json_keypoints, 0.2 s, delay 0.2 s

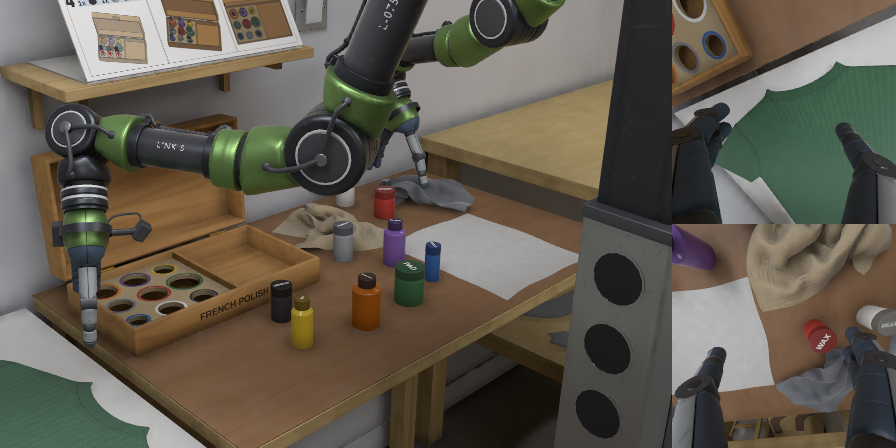R 600 -220 945, 0 0 -100, 100 0 0, 126, tips 0 -75 146, 12 74 147, -12 74 147. L 431 530 957, 12 2 -99, -91 40 -10, 117, tips 0 68 146, 12 -67 147, -12 -67 147. Base. Camera -589 949 1527, 70 -60 -39, -64 -77 1
{"right": {"points": [600.3, -219.9, 1065.0, 526.9, -220.1, 945.2, 673.0, -220.1, 944.8], "thumb": [0.0, -74.8, 145.6], "index": [11.5, 73.6, 146.7], "middle": [-11.5, 73.6, 146.7]}, "left": {"points": [416.2, 527.5, 1075.6, 368.0, 558.0, 949.6, 493.0, 502.6, 963.4], "thumb": [0.0, 67.6, 145.8], "index": [11.5, -66.8, 147.2], "middle": [-11.5, -66.8, 147.2]}, "base": [0.0, 0.0, 0.000]}

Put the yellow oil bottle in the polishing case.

{"right": {"points": [600.2, -220.0, 1065.0, 527.0, -220.1, 945.1, 673.1, -220.1, 945.0]}, "left": {"points": [395.8, 481.6, 1082.6, 373.3, 524.6, 955.8, 466.9, 440.6, 974.5], "thumb": [0.0, 62.1, 145.8], "index": [11.5, -61.6, 147.0], "middle": [-11.5, -61.6, 147.0]}}
